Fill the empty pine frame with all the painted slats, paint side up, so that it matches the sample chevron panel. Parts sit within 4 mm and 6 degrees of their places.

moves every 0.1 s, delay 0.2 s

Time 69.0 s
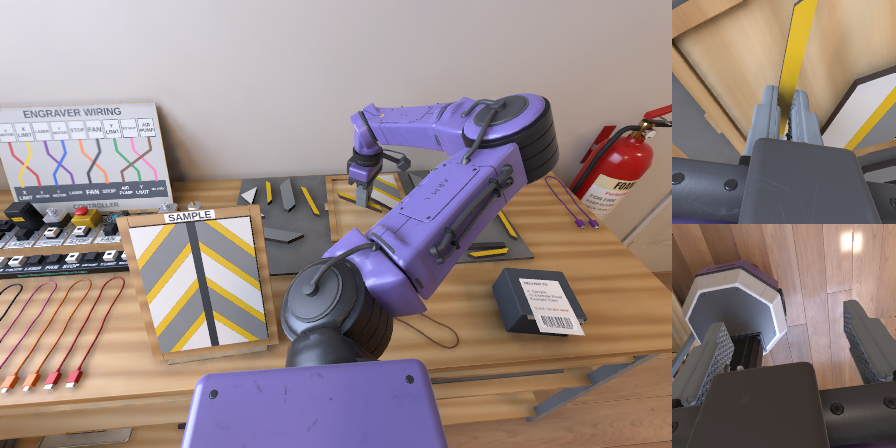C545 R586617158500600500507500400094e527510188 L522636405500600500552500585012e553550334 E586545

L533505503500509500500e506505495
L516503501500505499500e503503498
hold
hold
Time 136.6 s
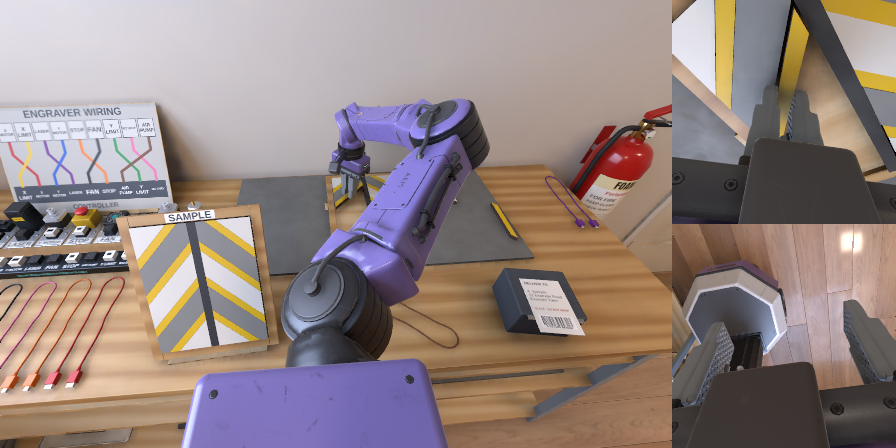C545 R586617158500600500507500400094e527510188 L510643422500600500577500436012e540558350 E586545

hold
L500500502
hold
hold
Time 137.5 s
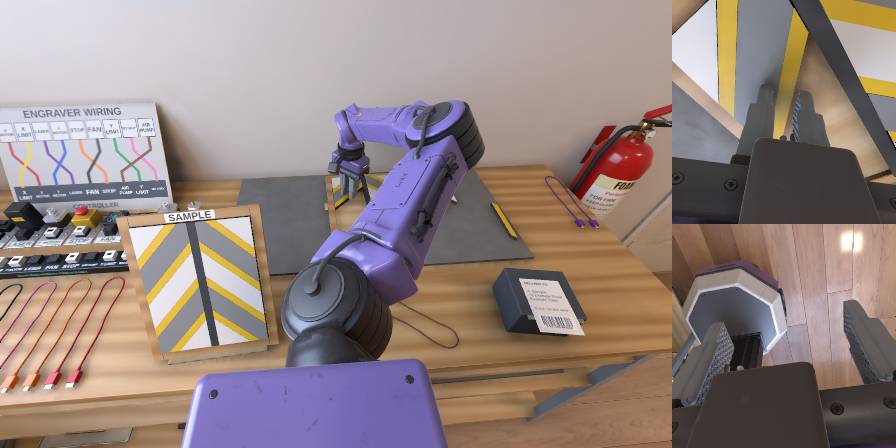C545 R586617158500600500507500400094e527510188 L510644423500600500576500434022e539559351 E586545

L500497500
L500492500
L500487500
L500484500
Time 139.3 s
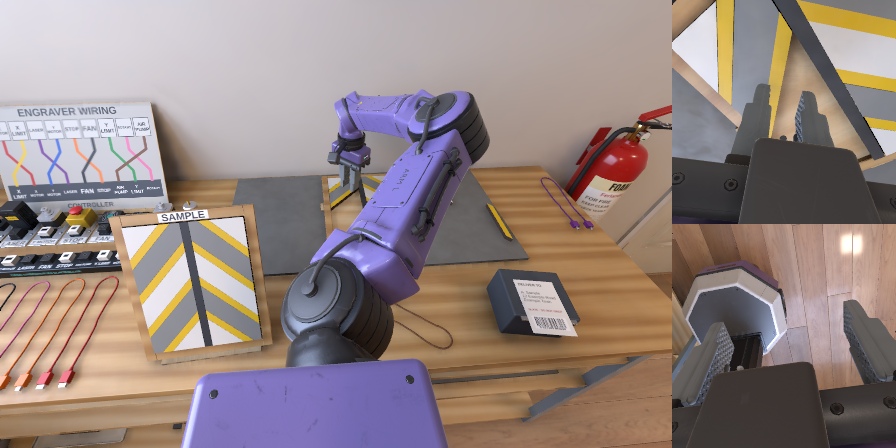C545 R587616158501600500506500400094e529510188 L511637423501600500576499434024e541555350 E586545

B555500502
B546500502
B533500501
B516500500
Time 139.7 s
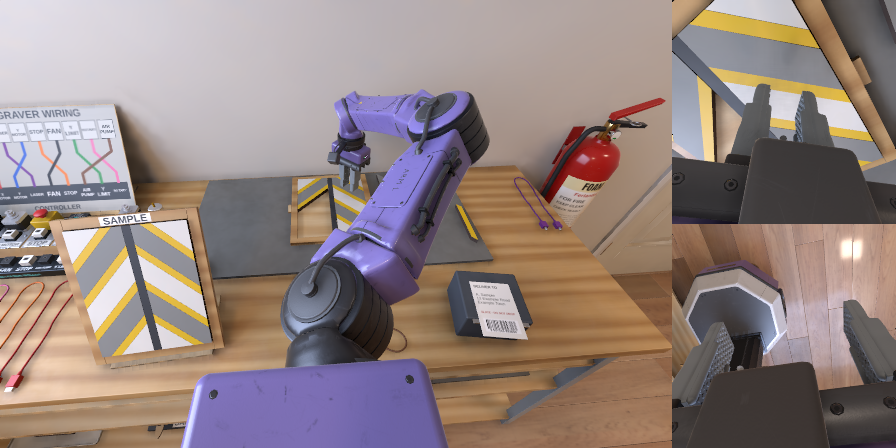C545 R586617158500600500507500400094e526510188 L510637423500600500576500434024e539555349 E586545

hold
hold
hold
hold
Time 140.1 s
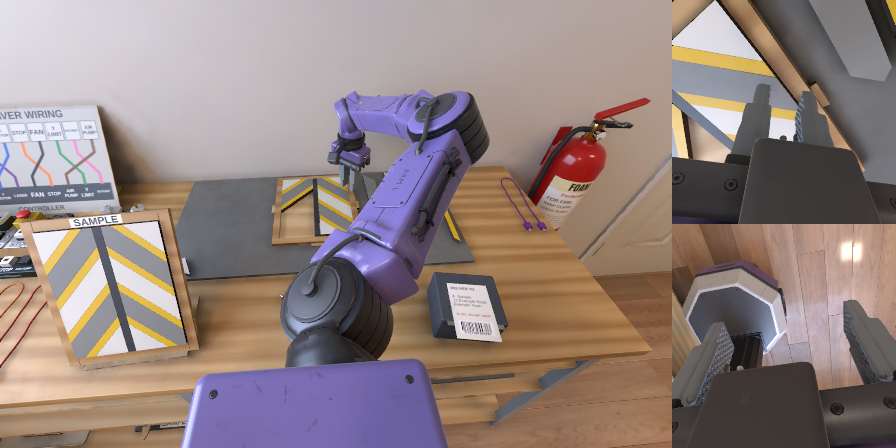C545 R586617158499600500507500400094e526510188 L509637423500600500576500435024e538555349 E586545

hold
hold
hold
hold
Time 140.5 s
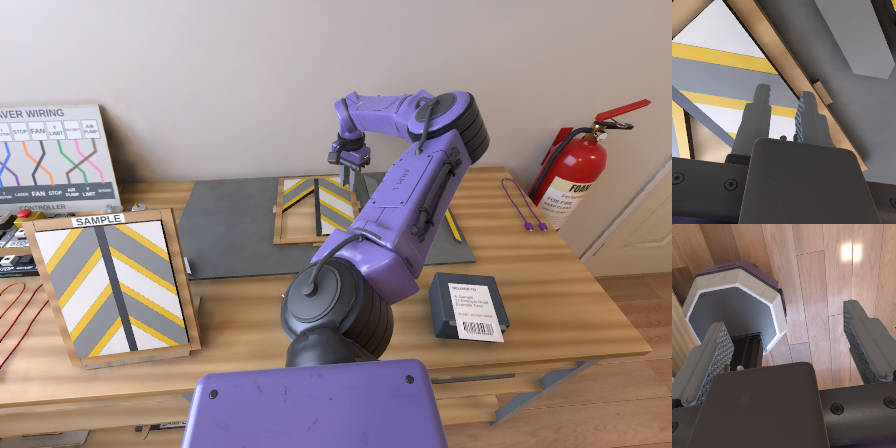C545 R586617158500600500507500400094e526510188 L510637423500600500576500435024e539555349 E586545

hold
hold
L506499502500496500540
L514498505500491500540
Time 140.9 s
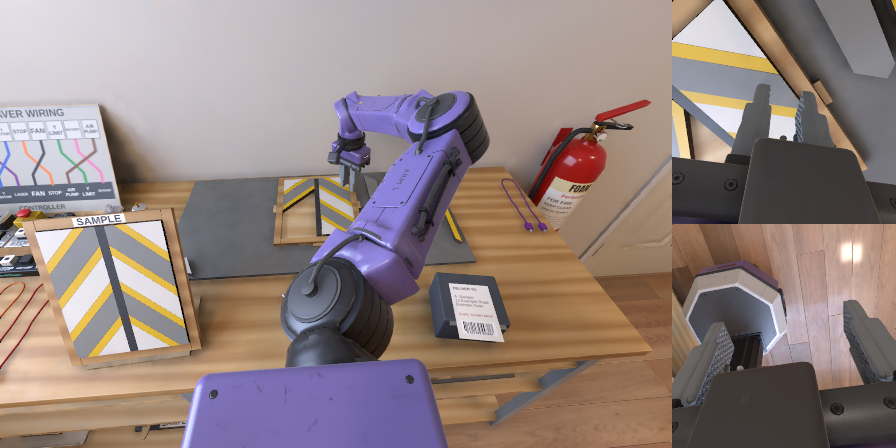C545 R586617158500600500507500400094e527510188 L510637423500600500576500434024e539555349 E586545

L530497510500481500522
L544497515500472500500
L554499518500465500500e505513501
L558502519500463500500
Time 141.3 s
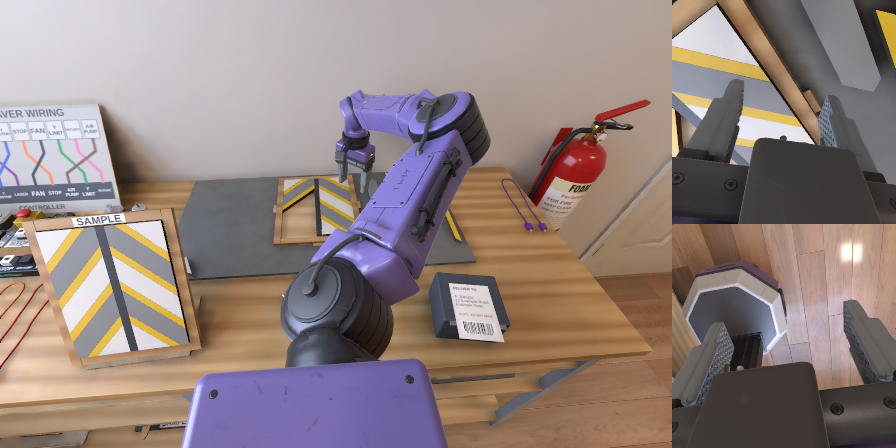C545 R586617158500600500507500400094e527510188 L514636425500600500582500442066e540556349 E586545

L556506518500464500500
L551508517500467500500
L539508513501474499500
L526506509501482499500
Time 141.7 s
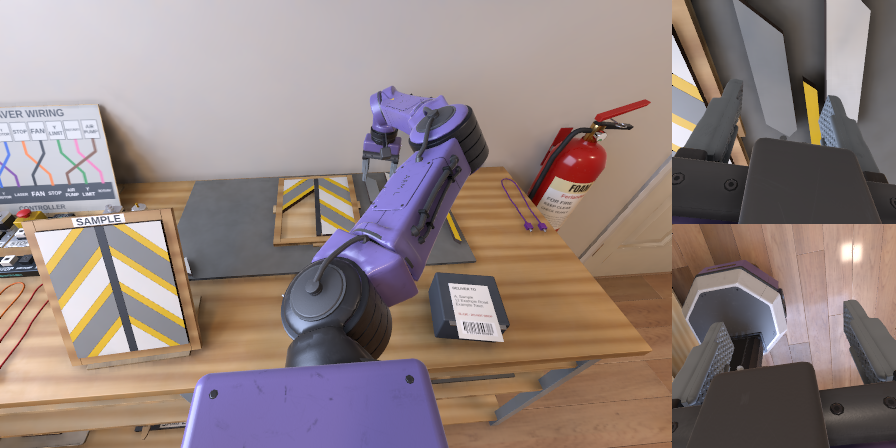C545 R586617158500600500507500400094e527510188 L533637431499600499598501481066e541561351 E586545

L513503505501490499500
hold
hold
hold
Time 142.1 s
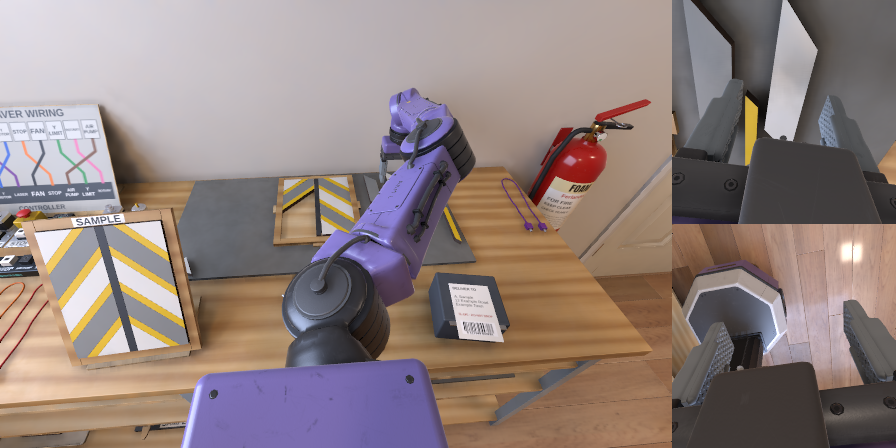C545 R586617158500600500507500400094e527510188 L544639435500600500600500507066e539566353 E586545

L501506500500501500480
L501512500
L501515500
L500514500
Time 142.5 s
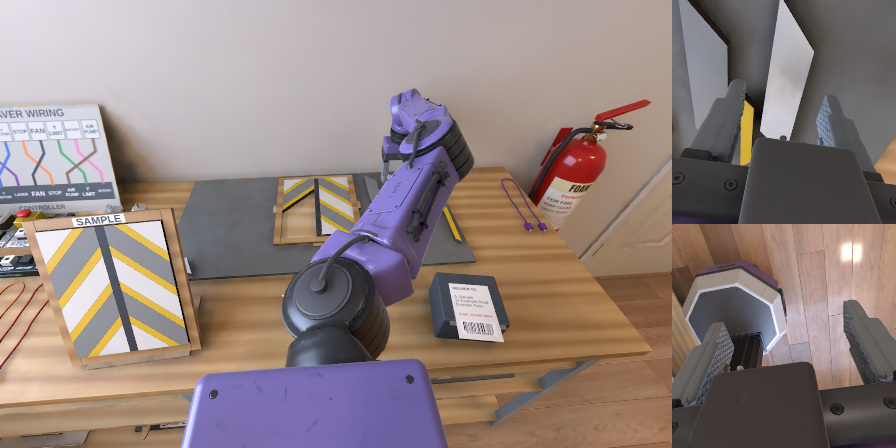C545 R586617158500600500507500400094e527510188 L545640435500600500600500507047e539567353 E586545

L500510500
L500507500
L501504500
hold
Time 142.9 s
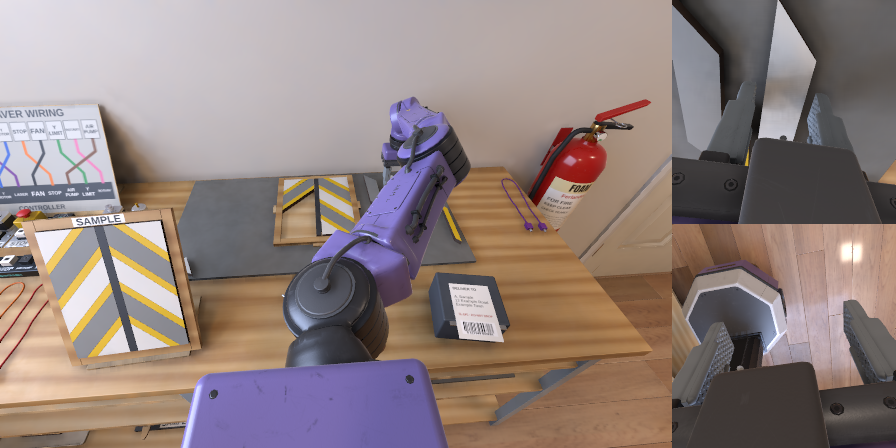C545 R586617158500600500507500400094e527510188 L545645435500600500600500507046e538569354 E586545

L500501500
hold
L500500500500500500485
hold
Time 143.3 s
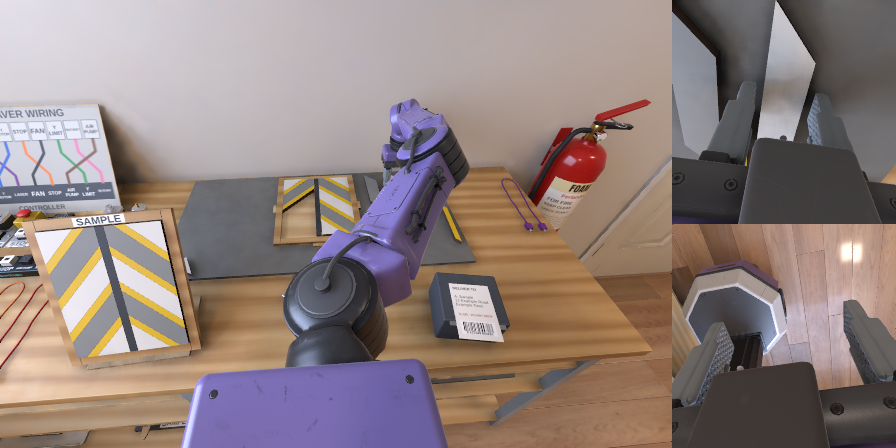C545 R586617158500600500507500400094e527510188 L545646435500600500600500507046e538570354 E586545

hold
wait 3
L500497499
L499493499
L500487500
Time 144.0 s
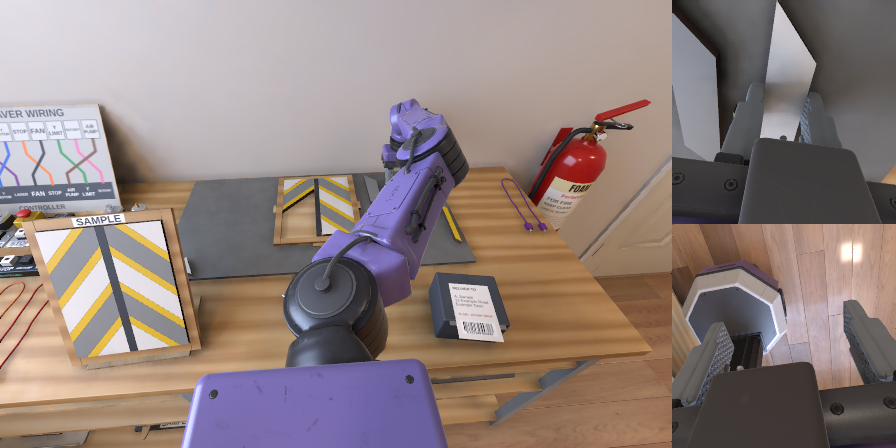C545 R586617158500600500507500400094e527510188 L545646435500600500600500507033e538570354 E586545

L498482500e502493498
L492481497500502500500
L482483494500506500500
L464487487500512500500
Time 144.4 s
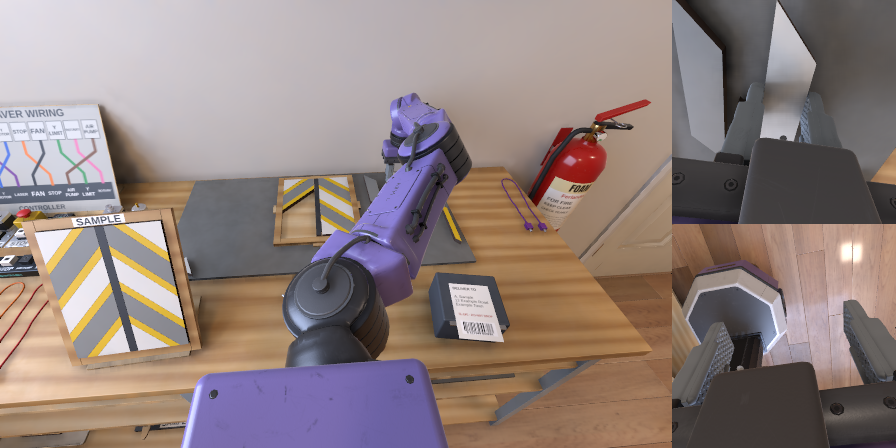C545 R586617158500600500507500400094e527510188 L545641435500600500600500507033e538568354 E586545

L447490482500517500500
L433492477500520500500e503476491
L427492476500522500500e498480495
L424494475500523500500e495485498
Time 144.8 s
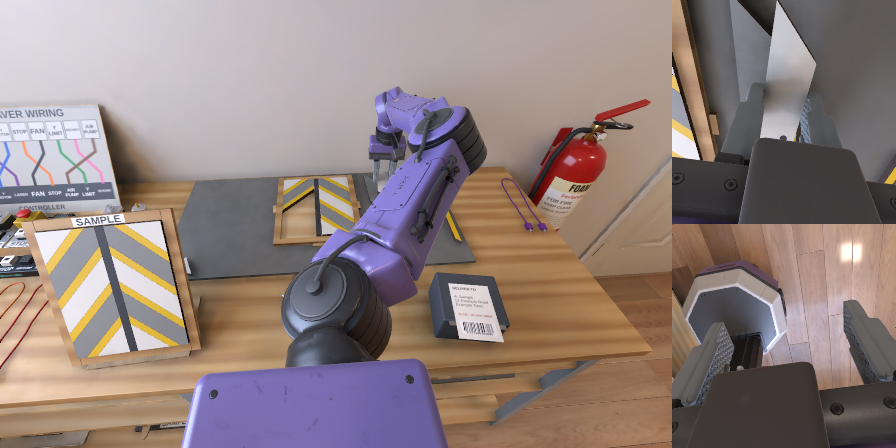C545 R586617158500600500507500400094e527510188 L532637431500600500600500492033e540561350 E586545

L424496475499523501500e490488502
L424500474499523501500e486492506
L424503475499523501500e482496509
L428506476500521501500e480500512
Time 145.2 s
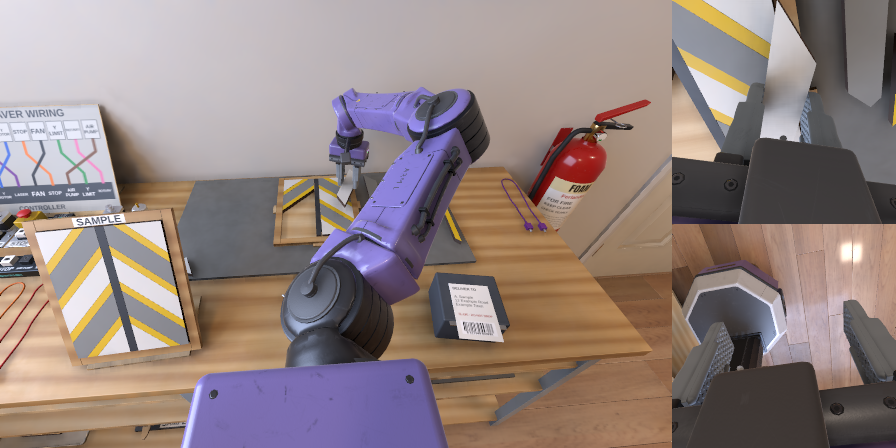C545 R586617158500600500507500400094e527510188 L506635423501600500594500465033e539555349 E586545

L435508478500519501500e480503512
L451507483500515501500e484504510
L467506488500511500500
L483503494
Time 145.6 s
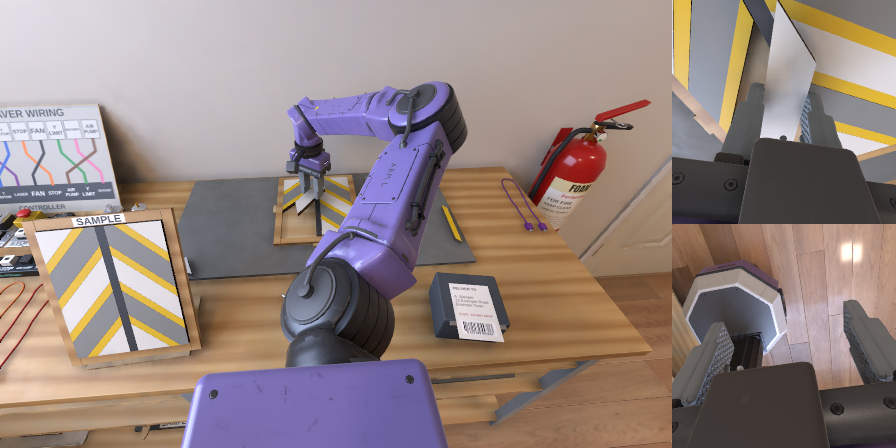C545 R586617158500600500507500400094e527510188 L481637414500600500582500443033e533554353 E586545

hold
hold
L500500500500500501500
hold
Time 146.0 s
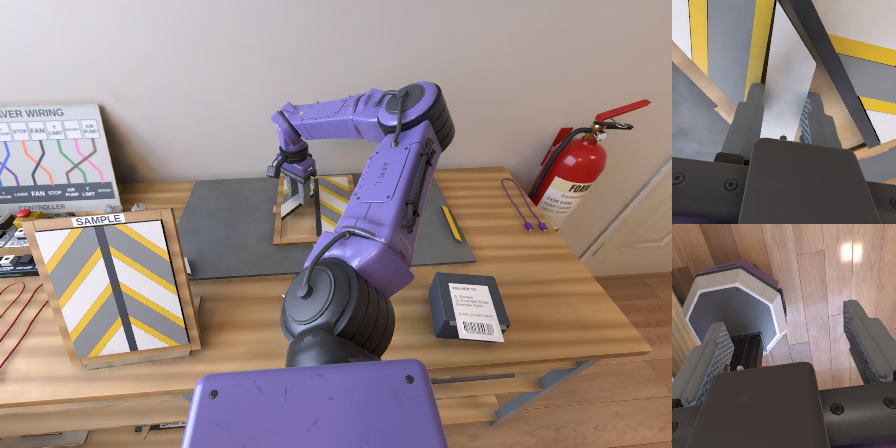C545 R586617158500600500507500400094e527510188 L475638412501600500578500437033e529554355 E586545

hold
L500503501500501500500
L499507502500502500500
L499509502
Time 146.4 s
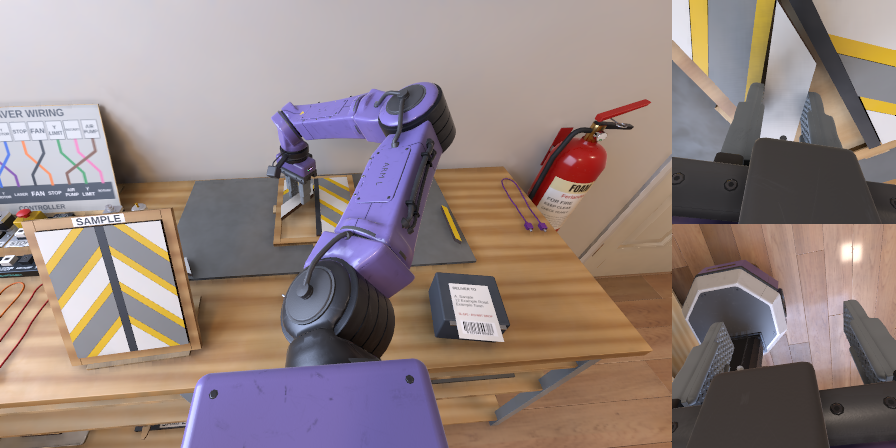C545 R586617158500600500507500400094e527510188 L475638412500600500578500437033e529555355 E586545

L500509501500502500500
L500507500
L500505500
L500503501
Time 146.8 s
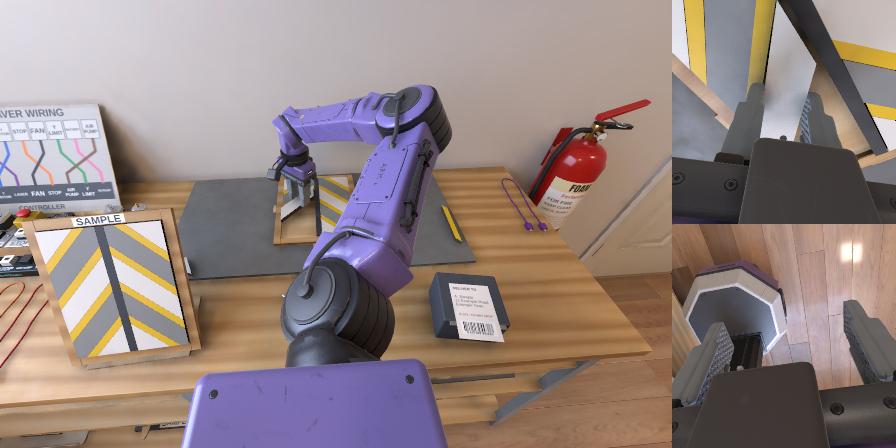C545 R586617158500600500507500400094e527510188 L475641413500600500576500435033e529556356 E586545

L501502502
L501503502
L501504501
L500504502
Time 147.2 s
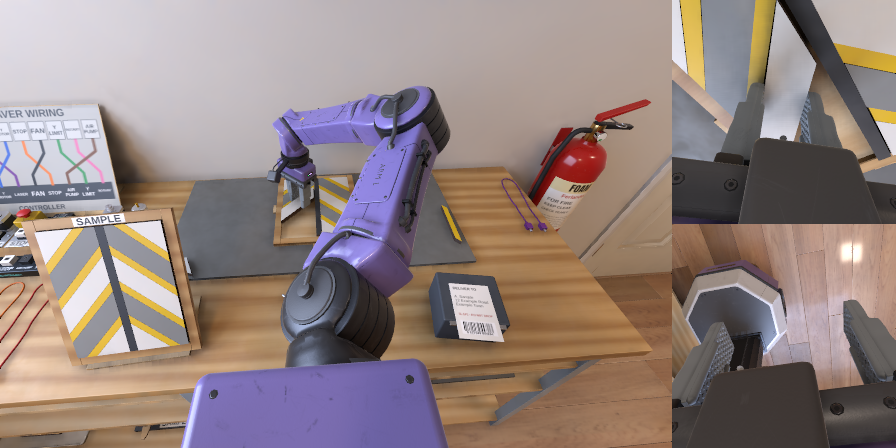C545 R586617158500600500507500400094e527510188 L475643413500600500576500435033e528556356 E586545

L500502503500501500500
hold
L500500501500501500500
hold
